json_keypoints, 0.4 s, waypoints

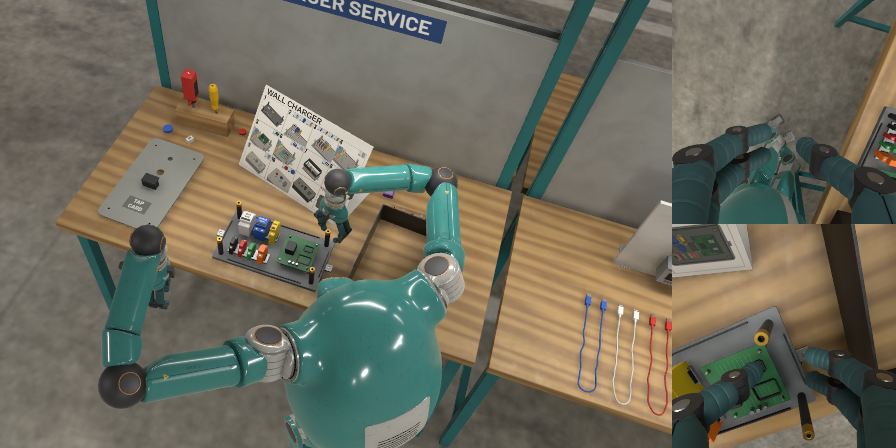R 398 -132 129, -1 1 -100, -91 -42 1, 35, tips 0 -27 145, 12 26 146, -12 26 146. L 291 396 314, 0 -1 -100, 83 -56 1, 21, tips 0 19 146, 12 -19 146, -12 -18 147. Base. Camera -543 473 1737, 49 -32 -81, -45 -89 8
{"right": {"points": [399.3, -132.4, 249.2, 423.4, -120.0, 129.1, 373.1, -143.4, 129.4], "thumb": [0.0, -26.7, 145.1], "index": [11.5, 25.8, 146.2], "middle": [-11.5, 25.9, 146.4]}, "left": {"points": [290.0, 396.5, 434.2, 307.4, 384.3, 314.4, 273.7, 407.0, 314.1], "thumb": [0.0, 19.1, 145.5], "index": [11.5, -18.7, 146.2], "middle": [-11.5, -18.4, 146.8]}, "base": [0.0, 0.0, 0.000]}

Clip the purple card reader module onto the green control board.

{"right": {"points": [376.9, -249.4, 249.2, 403.8, -247.7, 129.0, 347.9, -248.6, 129.5], "thumb": [0.0, -26.6, 144.9], "index": [11.5, 25.7, 146.1], "middle": [-11.5, 25.6, 146.4]}, "left": {"points": [290.0, 396.3, 434.1, 307.2, 384.5, 314.2, 273.9, 407.0, 314.0], "thumb": [0.0, 19.5, 146.3], "index": [11.5, -18.9, 146.3], "middle": [-11.5, -18.6, 146.4]}, "base": [0.1, 0.1, 0.000]}
